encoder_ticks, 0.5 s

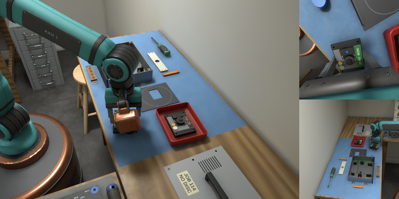R joints 50 0 111 0 68 68, 434 -439 32, 0 -1 -100, 89 -46 0, 77. Camera 195 -957 633, 40 62 -67, 85 -52 3
2612,2048,3314,2046,2826,2817,77

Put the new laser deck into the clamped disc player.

2511,2000,3298,2047,2890,2863,67
